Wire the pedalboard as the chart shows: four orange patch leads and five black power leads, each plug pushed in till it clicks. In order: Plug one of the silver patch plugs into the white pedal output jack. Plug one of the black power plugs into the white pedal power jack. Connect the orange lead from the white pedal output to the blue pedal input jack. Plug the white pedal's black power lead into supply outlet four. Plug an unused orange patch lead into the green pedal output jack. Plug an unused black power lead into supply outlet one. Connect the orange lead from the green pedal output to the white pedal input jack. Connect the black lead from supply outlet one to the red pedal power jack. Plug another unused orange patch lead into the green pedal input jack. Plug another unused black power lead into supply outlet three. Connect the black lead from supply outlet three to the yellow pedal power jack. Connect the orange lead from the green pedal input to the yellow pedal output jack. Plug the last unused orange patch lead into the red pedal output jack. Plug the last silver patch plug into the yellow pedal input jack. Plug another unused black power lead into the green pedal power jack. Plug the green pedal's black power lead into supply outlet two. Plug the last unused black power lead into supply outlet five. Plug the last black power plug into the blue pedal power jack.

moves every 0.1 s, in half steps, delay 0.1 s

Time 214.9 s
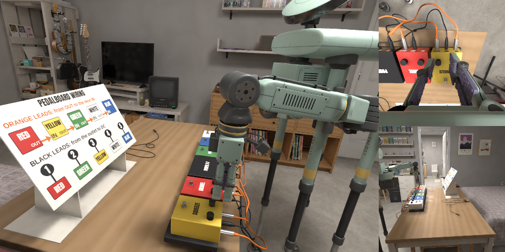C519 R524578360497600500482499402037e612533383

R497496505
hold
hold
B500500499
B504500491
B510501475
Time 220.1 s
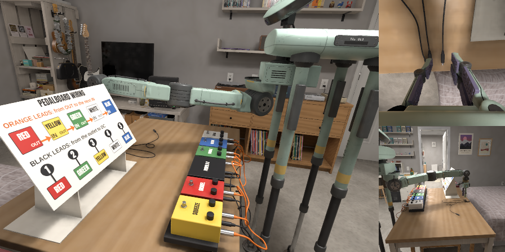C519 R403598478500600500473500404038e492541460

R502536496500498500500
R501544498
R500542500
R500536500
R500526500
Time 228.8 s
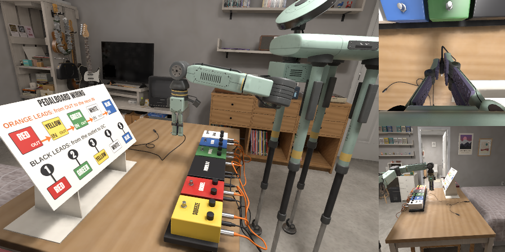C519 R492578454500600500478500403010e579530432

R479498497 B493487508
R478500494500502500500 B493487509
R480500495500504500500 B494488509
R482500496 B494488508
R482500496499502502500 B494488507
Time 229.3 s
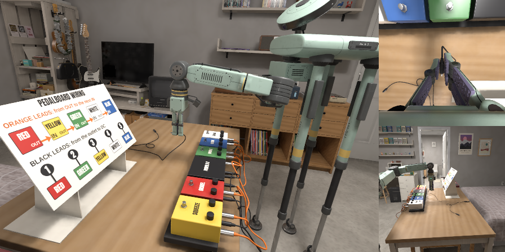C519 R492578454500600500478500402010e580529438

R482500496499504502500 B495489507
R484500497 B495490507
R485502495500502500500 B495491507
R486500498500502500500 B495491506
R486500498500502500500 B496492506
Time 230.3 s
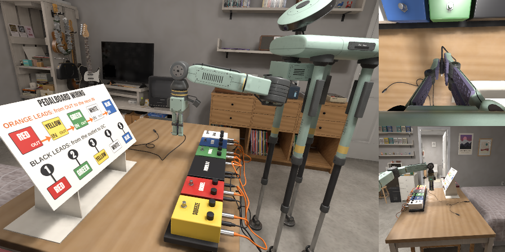C519 R492578454500600500478500402010e581530447

R494502499 B498496502
R496500500500502500500 B499497502
R496500498
B499499501
hold
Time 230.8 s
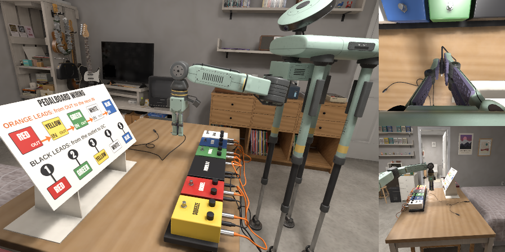C519 R492578454500600500478500402010e581531448

hold
hold
hold
R512502497
R528502491
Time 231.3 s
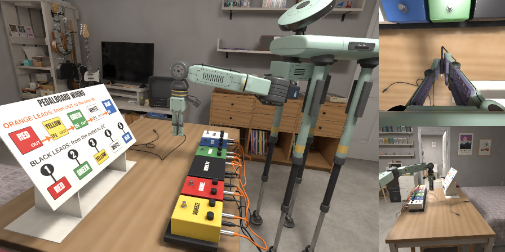C519 R492578454500600500478500402010e581531448

R549506485
R564506481500498500500
R574508479e574500479
R574508479503498499500e572500483
R569508480e566504487
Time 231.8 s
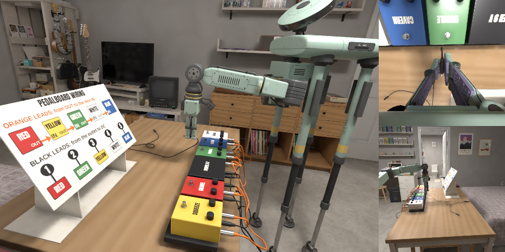C519 R508580450499600499479499402010e595532444

R564506481501498498500e560506491
R564508481e561504493
R564506481e562504496
R565504480501498498500e565506498
R564504481e562506500
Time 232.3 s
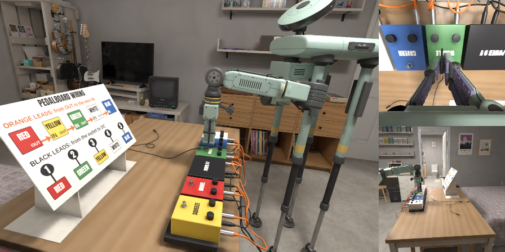C519 R525582445500600500480500402010e613533441

R564502481e563504503
R564500481500498500500e562506505
R561500482e563504507
R564500481e559502510
R564500481e558504512
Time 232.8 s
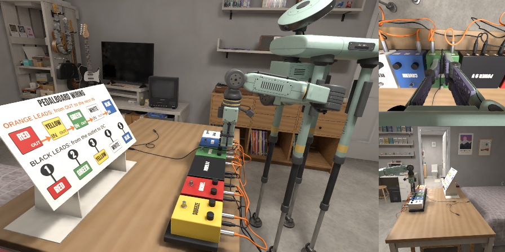C519 R542582440499600500482500402010e630534442

R565500480501498498500e558504514
R561502482
R559506483
R548516487
R534528489500498500500
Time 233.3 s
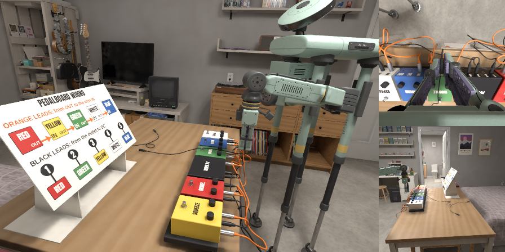C519 R559583435500600500483500402010e646536446

R518540495
R508542497e510516502
R503534499
R500522500
R499510502
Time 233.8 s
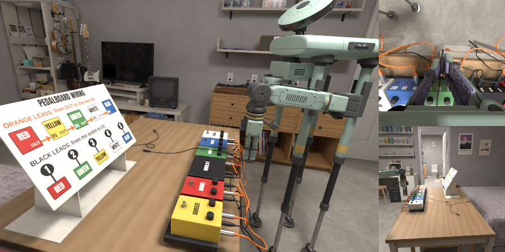C519 R562592434500600500483500401010e651541448

R500504500
hold
hold
R496484503
R494464508
R491440514
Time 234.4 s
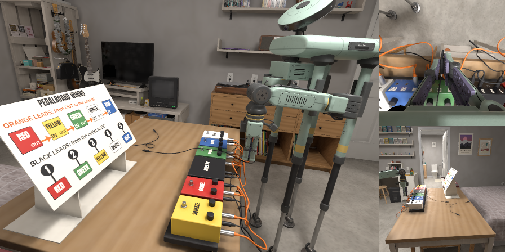C519 R562592434500600500483500401010e651542448

R490426517e487458500
R491426529e489442506
R498442541501500498500e499430515
R508468563e511446519
R516492578e519474516
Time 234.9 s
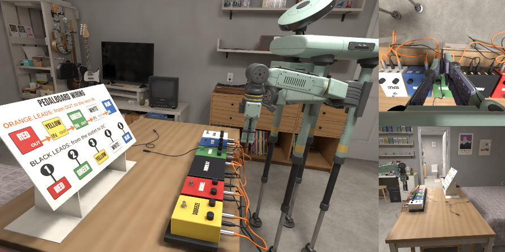C519 R560575441500600500483500401010e649529449

R515512576e520498509
R512528563e514508504
R504552539e506522496
R497570512e500530491
R485566484e491532487
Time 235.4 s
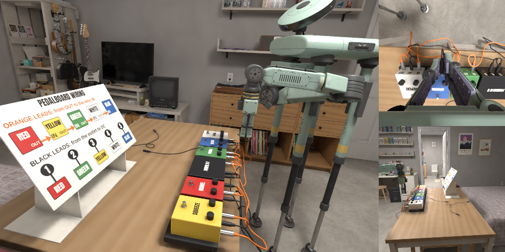C519 R563580458500600500483500401010e652527451

R479550466e483526485
R471528449e474516485
R469516439e471512486
R466512435e471510486
R467512438e473510487
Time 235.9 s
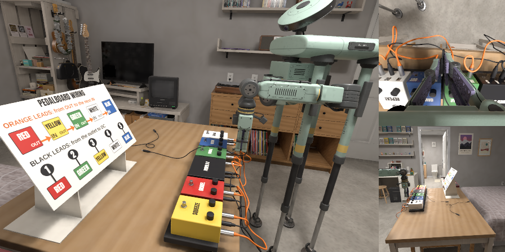C519 R557592448501600501483501401010e647534447

R477520454e478514490
R485526471e486514493
R493526486
R497520496
R500512500
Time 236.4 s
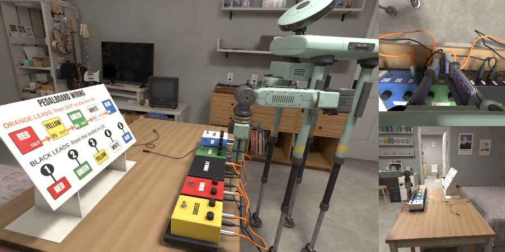C519 R552597438501600500483501401010e641537445

hold
hold
hold
hold
hold
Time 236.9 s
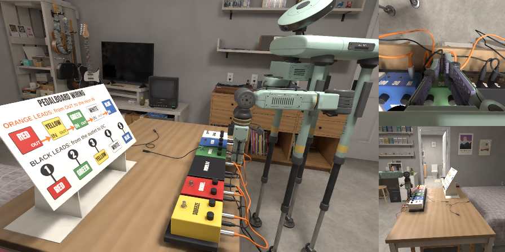C519 R552599438500600500483500401010e642538445

hold
hold
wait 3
R496500500
R493500501
R488500501
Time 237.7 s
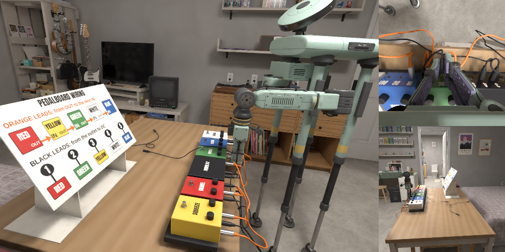C519 R551599438500600500483500401010e641538445

R486500502
R485502504
R483500503
R480500504
R480500504
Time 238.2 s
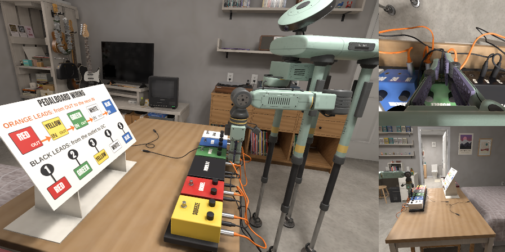C519 R549599438501600500483500401010e638538444

R483500503
hold
R490500502
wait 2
R495500502
R498500499500502504510
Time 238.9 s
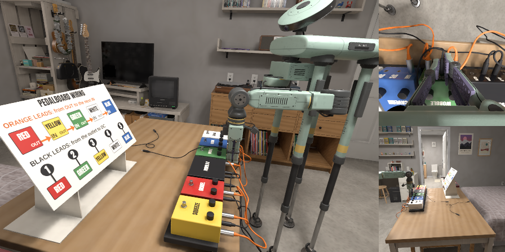C519 R547599438502600500484500401010e636538443

R498500499501502503505
R500500500
hold
R500500500
R500490500
R503476499e503480504
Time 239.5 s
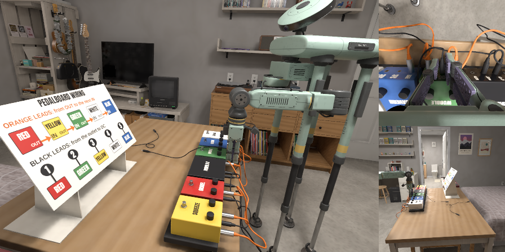C519 R547599439500600500483500402014e637538443

R504456497
R503442499
R488440507
R467448513500502500520
R439466522500504500500e442478492
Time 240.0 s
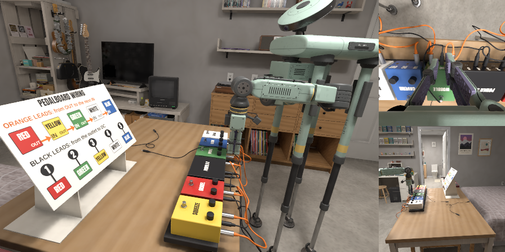C519 R547587439500600500483500402015e637532444

R417484532500504500500e418482490
R403496536500504500500e404488492
R398500538499506502500e398494496
R395500539499506502500e400498501
R395500539499504502500e395500508
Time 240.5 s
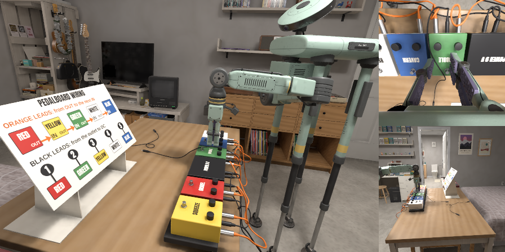C519 R525582447500600500479500402035e615528442

R395500539499504502500e396500515
R393500540499506502500e395502521
R398500538499506502500e399504527
R395500539499506502500e400506535
R396500537498506504500e399506541
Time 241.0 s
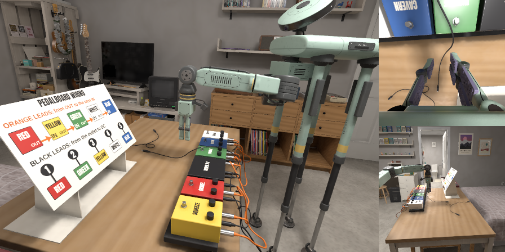C519 R497582457500600501474501403035e586529447

R396500537e402506549
R395500539499504502500e404508559
R398502538499506502500e405510566
R407508534499506502500e415512568
R420516529498504504500e428514563
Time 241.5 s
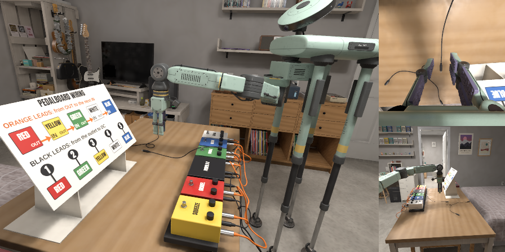C519 R469582468500600501469501405035e559531462

R440532520
R464544510499502502500
R483552503
R496552500
R501542498
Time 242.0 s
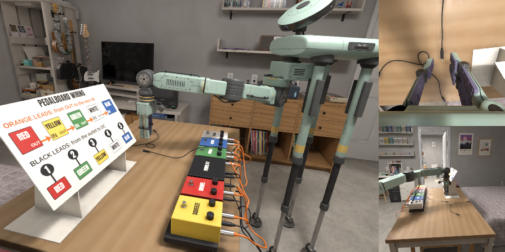C519 R455591473499600501467500406035e546537473

R501526498499500502500
hold
hold
R500500500
hold
R500504500500500500489
